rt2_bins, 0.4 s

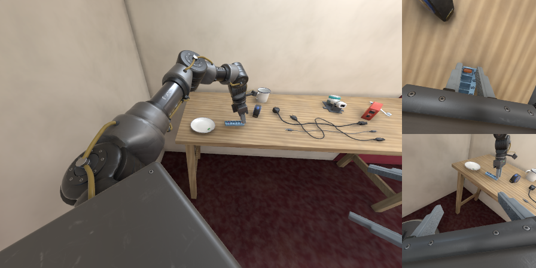R 448 -68 215, 6 92 -38, 93 9 36, 110. L 710 386 28, 27 -22 -94, -63 -78 0, 27. Camera 105 63 493, 49 56 -67, 76 -66 0

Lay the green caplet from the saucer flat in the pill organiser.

0 128 128 128 128 128 128 0 99 141 145 106 153 158 208
